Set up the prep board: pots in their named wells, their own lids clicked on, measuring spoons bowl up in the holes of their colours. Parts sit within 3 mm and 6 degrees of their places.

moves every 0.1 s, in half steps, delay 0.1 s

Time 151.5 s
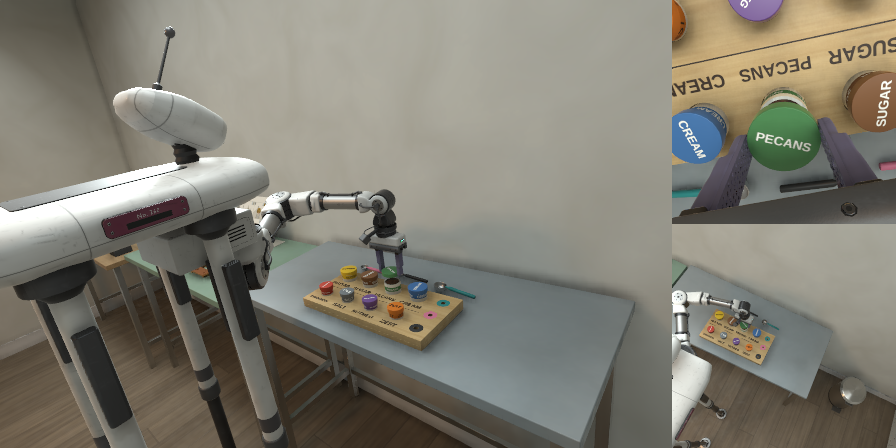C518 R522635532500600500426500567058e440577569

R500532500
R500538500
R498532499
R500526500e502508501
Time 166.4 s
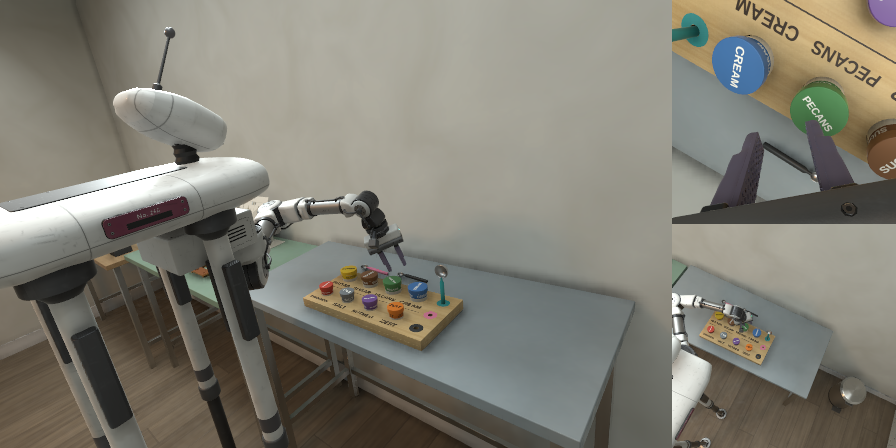C518 R527631532531595504405531506038e431584571

R483510564468476499500e443542505
R485510565468476499500e447536500
R484510567468476499500
R484510567468476501500
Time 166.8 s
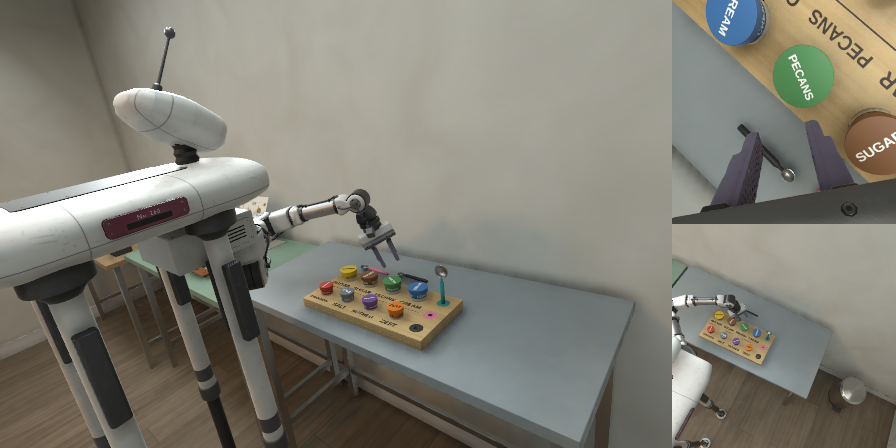C518 R524633545533594488406531483038e419593572

R484508567468476501500
R486508567468476499500
R486508567468476499500
R486510567468474499500
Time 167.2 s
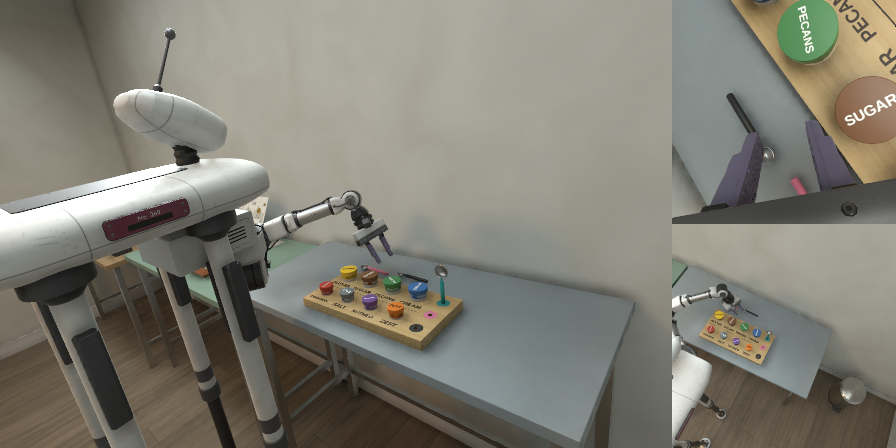C518 R520635559537589473411525461038e412602571

R486512567468476501500e481524493
R486514567468476499500e488524493
R486516567470476500500
R487526565470476500500
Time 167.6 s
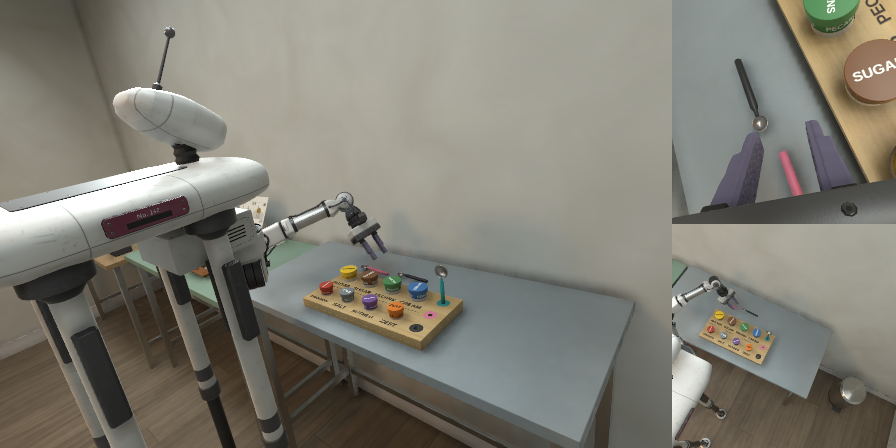C518 R517638572542581460420514442038e408607569

R488532564472478501500
R491538550477482500500
R493538536485488501500
R498534518491494501500
